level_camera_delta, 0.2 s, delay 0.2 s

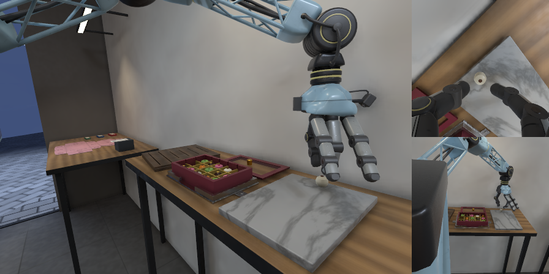R 261 158 455, -2 100 -3, -14 -3 -99, 34, tips 0 -30 176, 30 124 157, 0 27 178, -30 124 157. Camera 232, -1 18 98, 100 6 0

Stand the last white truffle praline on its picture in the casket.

R503505499500500499501t500500500i500500500m500500500r500500500
